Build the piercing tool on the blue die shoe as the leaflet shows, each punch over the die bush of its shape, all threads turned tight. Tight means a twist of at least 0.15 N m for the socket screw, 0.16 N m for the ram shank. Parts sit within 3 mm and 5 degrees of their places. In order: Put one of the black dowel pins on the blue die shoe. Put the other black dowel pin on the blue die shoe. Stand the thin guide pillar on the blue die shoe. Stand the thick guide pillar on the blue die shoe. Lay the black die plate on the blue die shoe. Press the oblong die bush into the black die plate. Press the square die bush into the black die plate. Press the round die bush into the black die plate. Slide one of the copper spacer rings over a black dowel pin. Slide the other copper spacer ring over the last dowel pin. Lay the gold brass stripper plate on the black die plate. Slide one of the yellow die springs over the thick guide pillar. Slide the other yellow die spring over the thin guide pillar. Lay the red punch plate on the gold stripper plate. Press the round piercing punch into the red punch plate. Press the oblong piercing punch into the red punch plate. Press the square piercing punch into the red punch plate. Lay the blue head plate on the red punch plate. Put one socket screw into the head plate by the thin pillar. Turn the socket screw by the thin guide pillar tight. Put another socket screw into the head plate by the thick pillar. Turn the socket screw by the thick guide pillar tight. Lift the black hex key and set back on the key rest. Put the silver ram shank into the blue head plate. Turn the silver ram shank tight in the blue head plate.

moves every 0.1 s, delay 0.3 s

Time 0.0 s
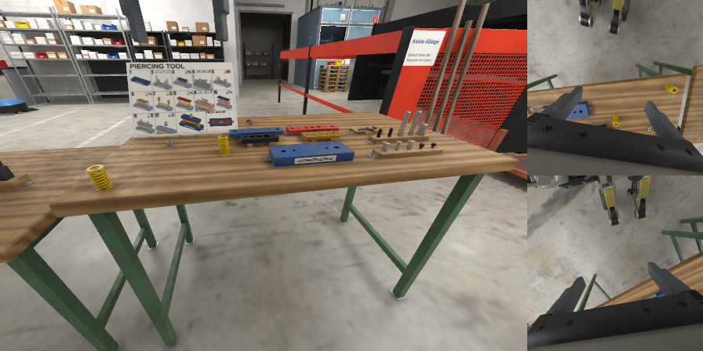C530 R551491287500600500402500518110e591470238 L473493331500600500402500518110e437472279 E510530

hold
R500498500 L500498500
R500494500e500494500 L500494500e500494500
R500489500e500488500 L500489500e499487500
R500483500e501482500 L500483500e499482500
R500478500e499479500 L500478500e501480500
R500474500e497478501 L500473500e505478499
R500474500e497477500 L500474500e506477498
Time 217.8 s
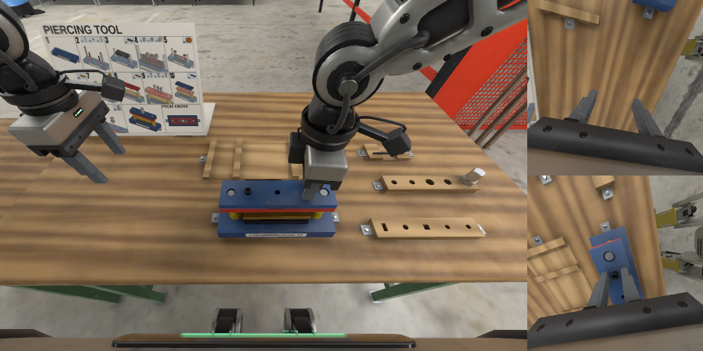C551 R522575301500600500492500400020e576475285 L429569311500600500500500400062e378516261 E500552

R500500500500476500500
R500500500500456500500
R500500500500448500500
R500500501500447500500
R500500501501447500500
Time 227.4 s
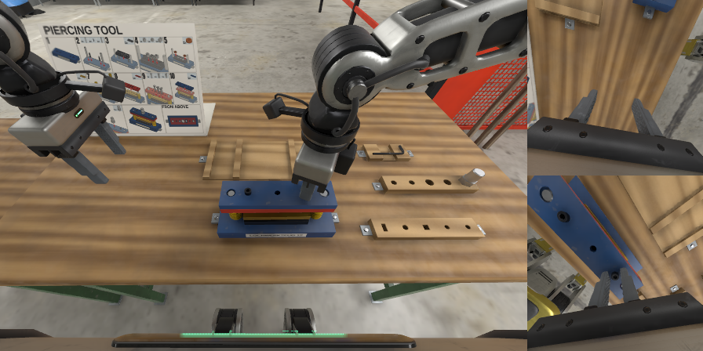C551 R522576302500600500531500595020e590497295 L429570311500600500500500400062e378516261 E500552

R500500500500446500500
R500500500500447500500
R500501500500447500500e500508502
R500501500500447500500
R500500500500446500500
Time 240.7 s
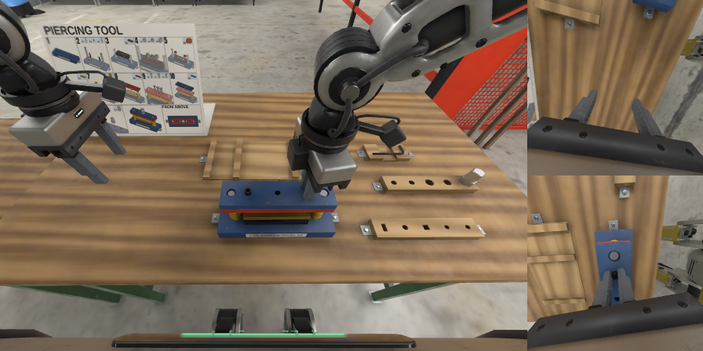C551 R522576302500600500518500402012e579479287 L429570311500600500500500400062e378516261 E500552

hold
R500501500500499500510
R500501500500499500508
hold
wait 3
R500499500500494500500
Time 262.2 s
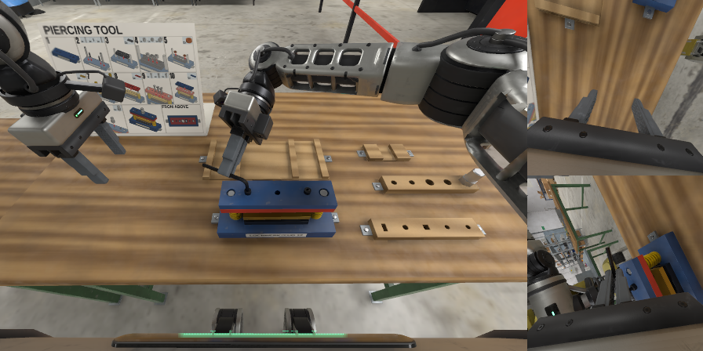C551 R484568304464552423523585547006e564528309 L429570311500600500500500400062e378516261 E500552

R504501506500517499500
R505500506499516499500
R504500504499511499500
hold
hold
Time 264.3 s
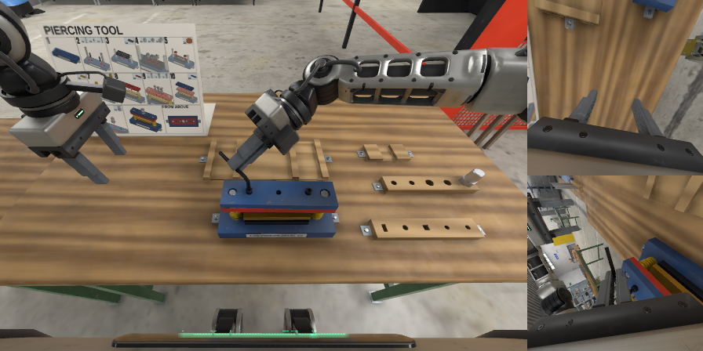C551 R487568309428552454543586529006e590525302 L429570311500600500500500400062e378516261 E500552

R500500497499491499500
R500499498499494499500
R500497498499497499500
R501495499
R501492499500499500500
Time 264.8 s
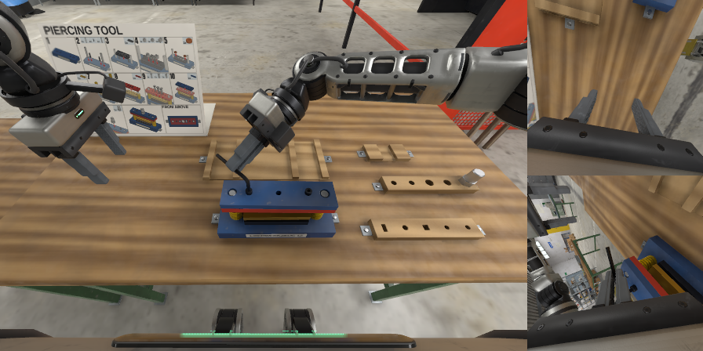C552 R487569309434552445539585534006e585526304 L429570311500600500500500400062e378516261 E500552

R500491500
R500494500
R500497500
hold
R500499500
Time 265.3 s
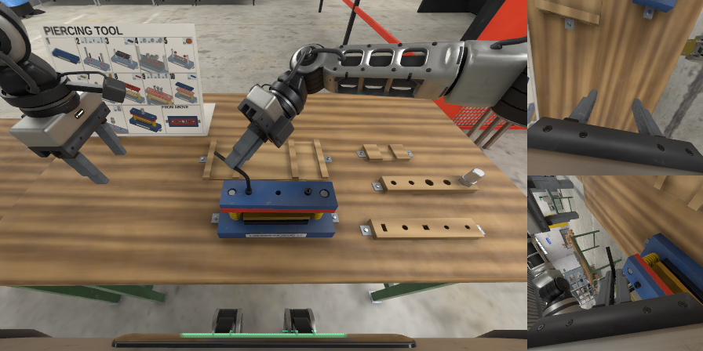C551 R487566308436552443539585535006e584525304 L429570311500600500500500400062e378516261 E500552

hold
hold
R503492500500499500500
R509485501500497500500
R524486502501493500500e510490495
R538491503502490501500
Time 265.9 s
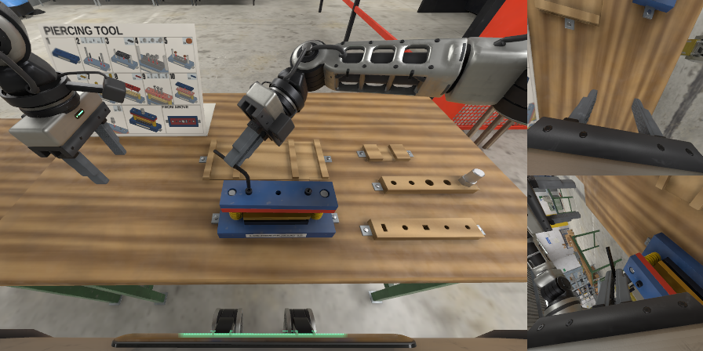C551 R487565308436552443539585535006e584525304 L429570311500600500500500400062e378516261 E500552

R546497503502488501500
R546501503502487501500
R540506503501488500500
R533508502501491500500
R521511501501494500500
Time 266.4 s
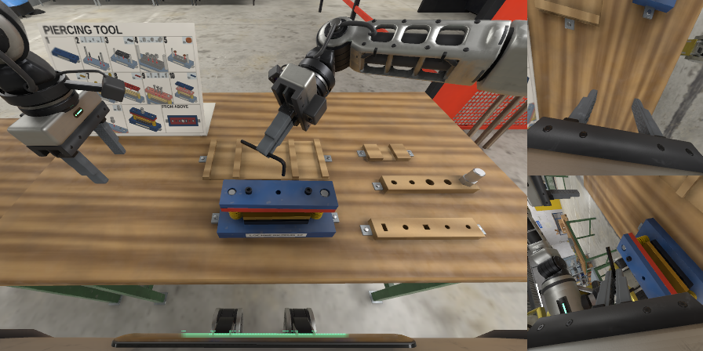C551 R504559310445553436532585543006e590521302 L429569311500600500500500400062e378516261 E500552

R511511501
R503508500500498500500
R501504500
R500502500
hold
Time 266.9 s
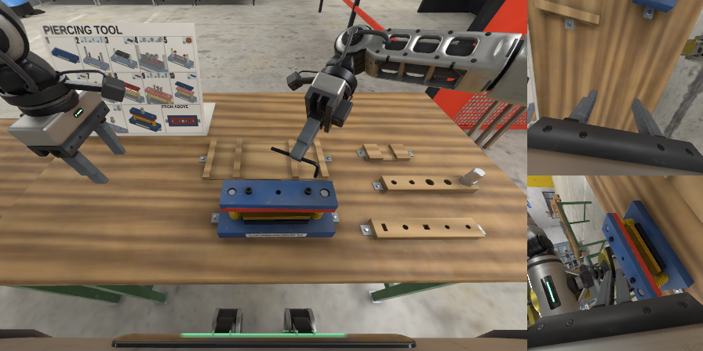C551 R516564311453554430526584547006e594524300 L429570311500600500500500400062e378516261 E500552

hold
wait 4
R496501494
R492502488e501497499
R492503487
R494503490
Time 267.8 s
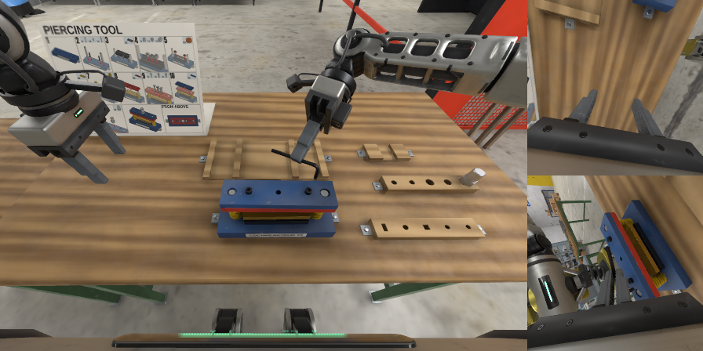C551 R516564311453554430526584548006e594525300 L429570311500600500500500400062e378516261 E500552

R497503495
R499503498
hold
R500501500
hold
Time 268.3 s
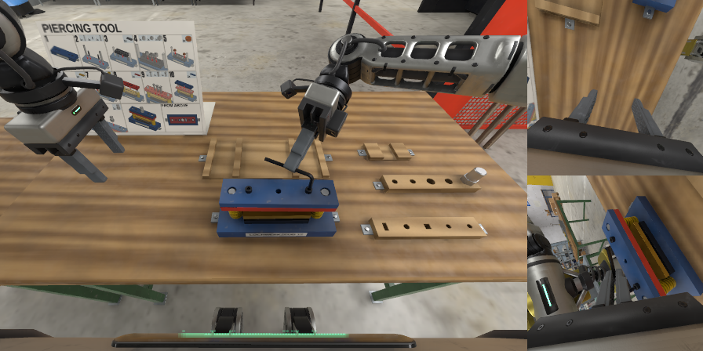C551 R513565305453554430526584548006e594523299 L429569311500600500500500400062e378516261 E500552

hold
R500500501
hold
hold
R500501500
R500502500
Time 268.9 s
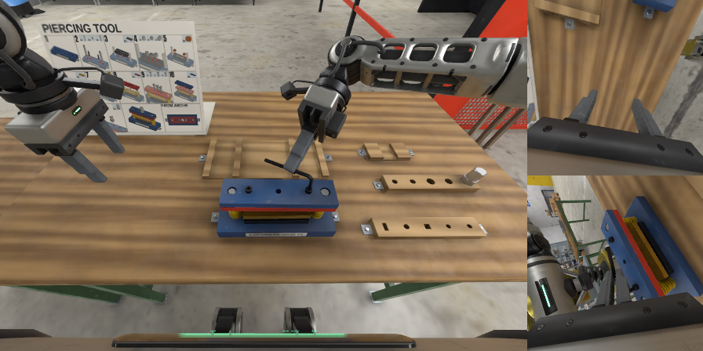C551 R513566306453554430526584548006e594524299 L429569311500600500500500400062e378516261 E500552

R500502500
R500502500
hold
R500501500
hold
hold
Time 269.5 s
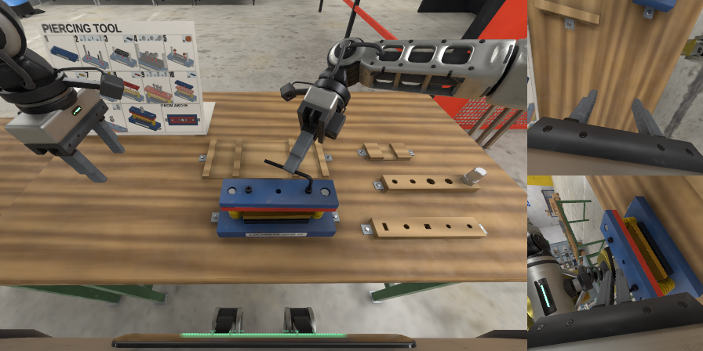C551 R513566306453554430526584548006e594524300 L429569311500600500500500400062e378516261 E500552

R501501502500507500500
R502501504500514500500
R503501505500517500500
R504500505500516500500
R505501506500517500500
R505501506500516499500
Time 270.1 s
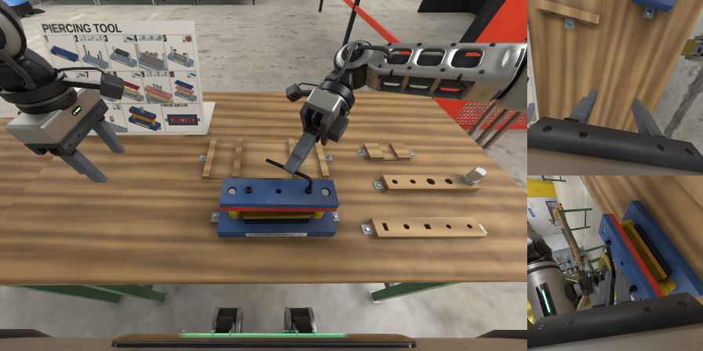C551 R513567306446554435530584545006e598524297 L429569311500600500500500400062e378516261 E500552

R504501504499511499500
hold
hold
hold
R502501500499498498500
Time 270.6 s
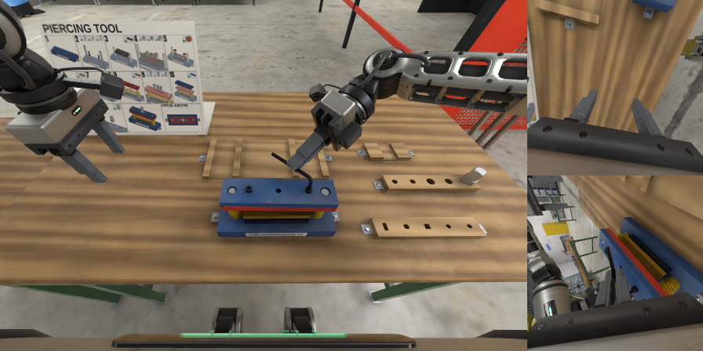C551 R514567309431554452539584537006e607525290 L429569311500600500500500400062e378516261 E500552

R501501499499494498500
R500501498499491498500
R499500498500490499500
R500500498500491500500
R500499498500493500500e492495506
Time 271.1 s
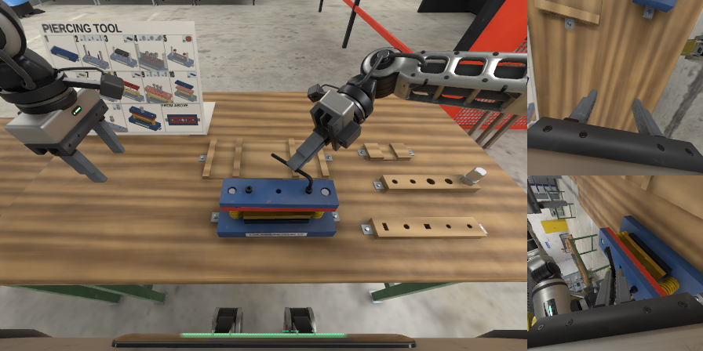C551 R514567308434554448539584538006e606525291 L429569311500600500500500400062e378516261 E500552

R500498499
R501495499
R501493500
R501491500
R500493500
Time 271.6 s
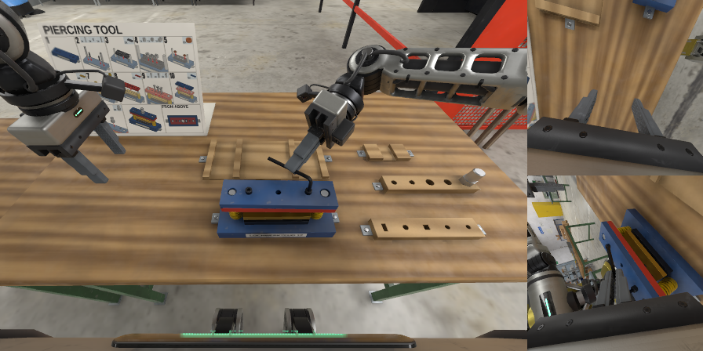C551 R514567307440554441534584542006e602524295 L429570311500600500500500400062e378516261 E500552

hold
hold
R500499500
hold
hold
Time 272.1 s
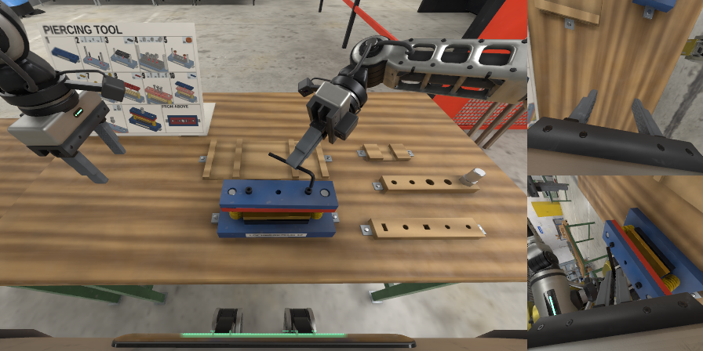C551 R514564307440554441534584542006e602523295 L429569311500600500500500400062e378516261 E500552

hold
R505497503502499498500
R511496505505497496500
R520500509508494493500
R527506513511493491500
R531509515513492490500
R532511515514492490500
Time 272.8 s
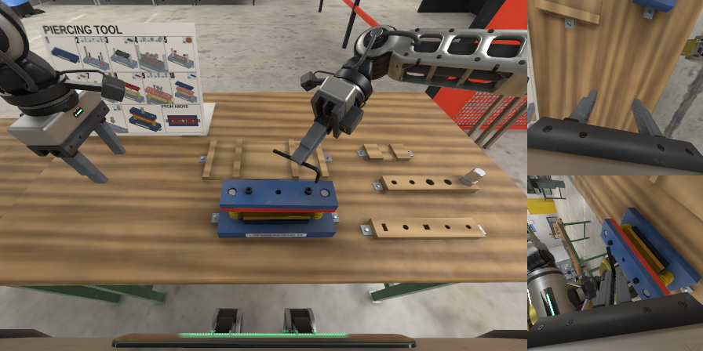C551 R517563309444559442536580547006e602521294 L429569311500600500500500400062e378516261 E500552

R532512515515491490500
R531512516515491491500
R531513516515492491500
R531513516516492492500e509493491
R531512516516492493500e510494490
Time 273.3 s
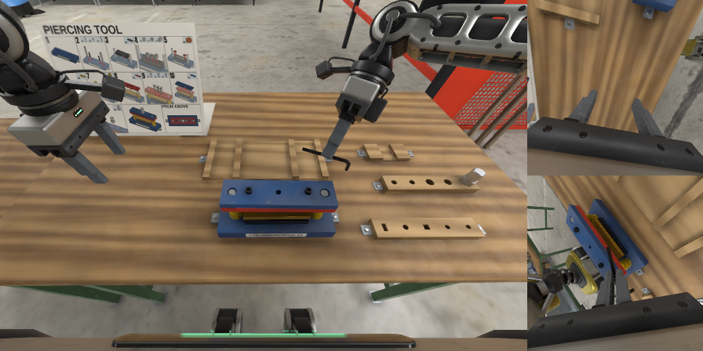C551 R534568317464581453539559571006e604517292 L429569311500600500500500400062e378516261 E500552

R531512517516492493500e511496489
R531513517516492493500e512499488
R530513517516492494500e513501487
R531512518517492495500e514502485
R530512518517492496500
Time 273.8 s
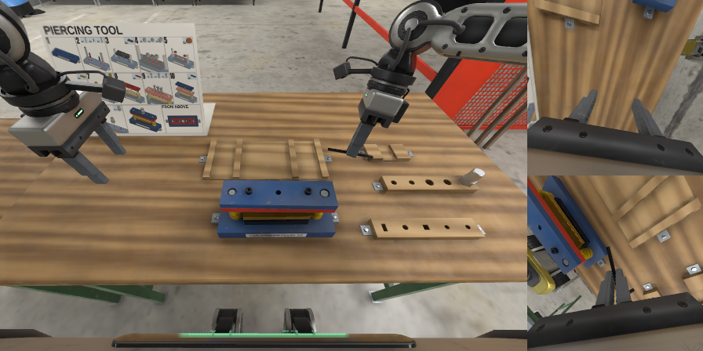C551 R550576326482595475534530589006e608514288 L429570311500600500500500400062e378516261 E500552

R529512517517492496500
R529513517517493497500
R529513518517493498500
R530512518517493498500
R529512518517492498500
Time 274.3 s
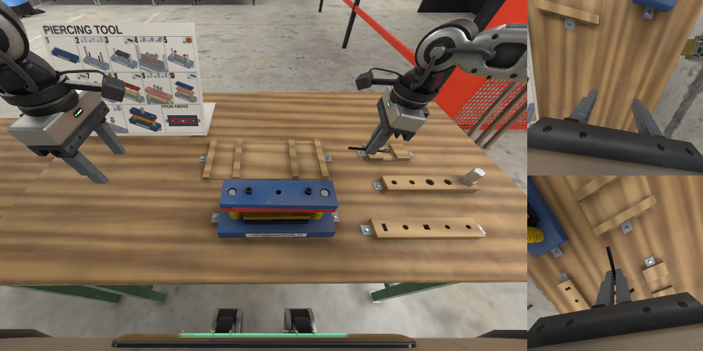C551 R566582335492600504521498598006e616516280 L429570311500600500500500400062e378516261 E500552

R528513517517492499500
R528513517517493500500
R528513517517493500500
R525513515515494501500
R520513513513495501500
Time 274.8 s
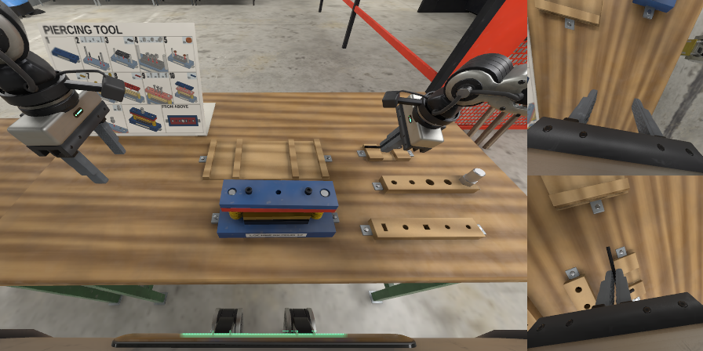C551 R582589345491594533507467594006e624522268 L429570311500600500500500400062e378516261 E500552

R514512509509496501500
R508511505505498500500
R504507502503500500500
R501504501501500500500
hold
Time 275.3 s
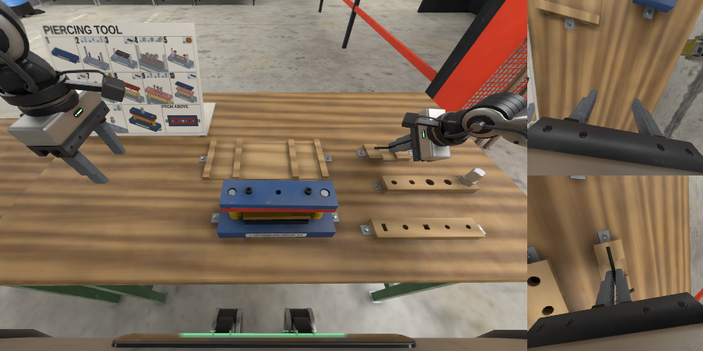C551 R592596352486584552499447585006e628527260 L429569311500600500500500400062e378516261 E500552

hold
hold
R500504499
R500508498501500501500
R500510498e501499501
R500508499501499500500
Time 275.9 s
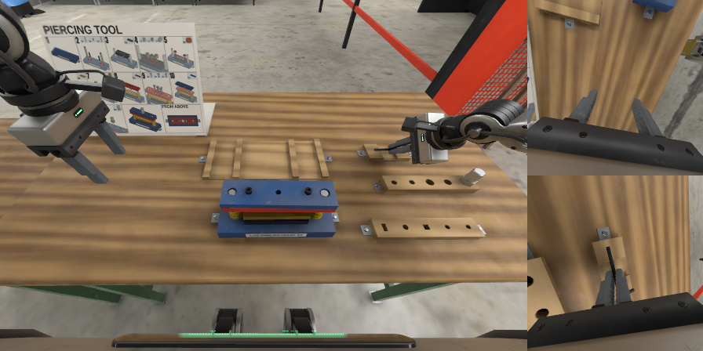C551 R593597352486583554499446584006e628527260 L429570311500600500500500400062e378516261 E500552

R500504500501499500500
hold
hold
hold
R501502500500500499510
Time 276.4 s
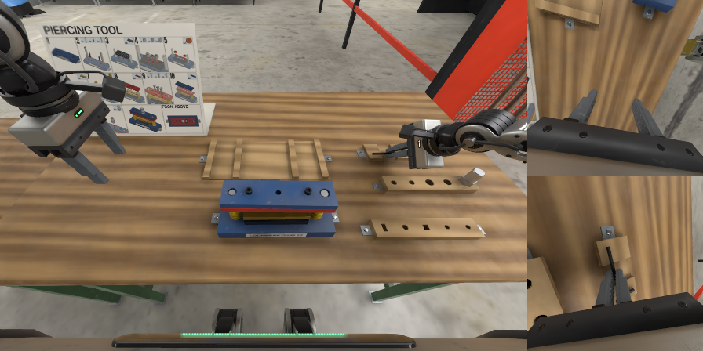C551 R593601352485582555499444583006e628528260 L429570311500600500500500400062e378516261 E500552

R501502500500500499508
hold
hold
R501499498
R502493494
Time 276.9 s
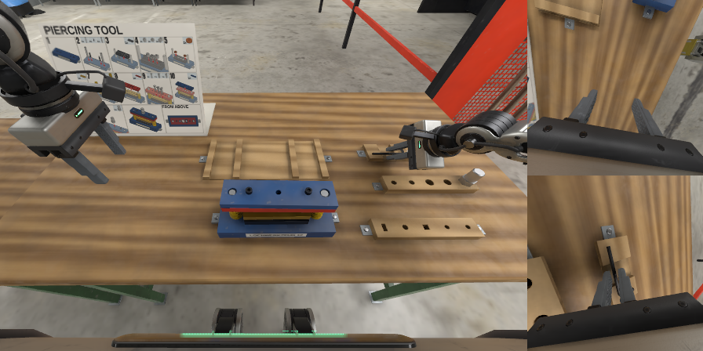C551 R593601352485582555499444583013e628528260 L429570311500600500500500400062e378516261 E500552

R504485492499499500500
R507480492497498499500
R514479491494495498507
R523481485489491496500
R529482480486488495505
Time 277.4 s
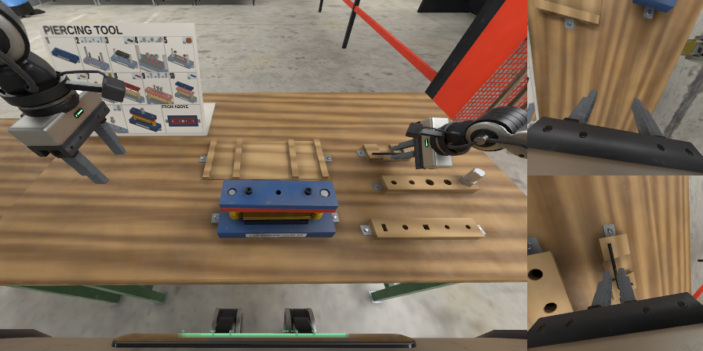C551 R594597349485583554498445583014e629527257 L429570311500600500500500400062e378516261 E500552

R532484478485487494500
R533485478486487493506
R533487477486488493500
R534489478486488492505
R535490478486488491500
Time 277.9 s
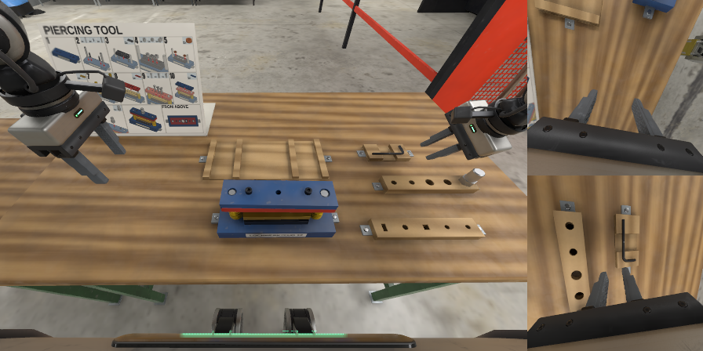C551 R608587340484593532477465591032e630525252 L429570311500600500500500400062e378516261 E500552

R533492480487489491504
R529496482489491492500
R522501487492493493500
R515506492495496495500
R508508495497498497500
